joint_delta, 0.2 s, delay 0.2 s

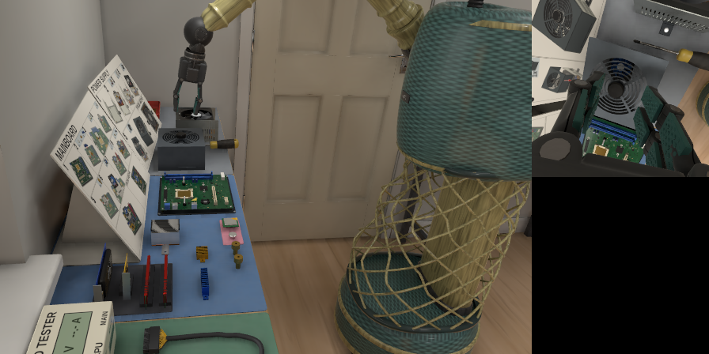R joints 132 -9 8 82 0 -40 98, 894 -48 178, 16 4 -99, -98 -8 -16, 50. Torso joints 582. Base. Camera 807 1333 638, -12 -88 -45, -99 10 7

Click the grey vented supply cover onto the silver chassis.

R444478495380504344513500 B500500500
